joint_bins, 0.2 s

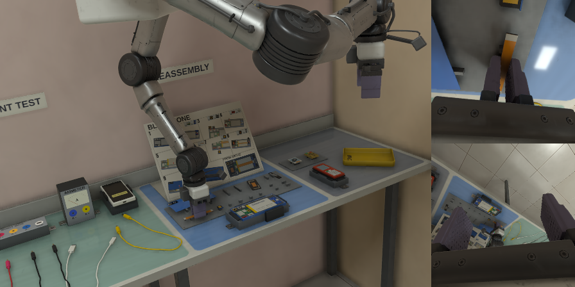R joints 56 12 -71 86 56 -97 66, 509 3 443, 0 0 -100, 0 -100 0, 94. L joints -32 3 -23 72 -14 -42 68, 32 135 25, 0 0 -100, 59 -81 0, 11. Torso joints 737. Camera 398 -1025 721, -23 90 -36, 97 20 -10

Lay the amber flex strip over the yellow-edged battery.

128 128 128 128 128 128 128 255 126 130 128 140 132 119 125 23 128
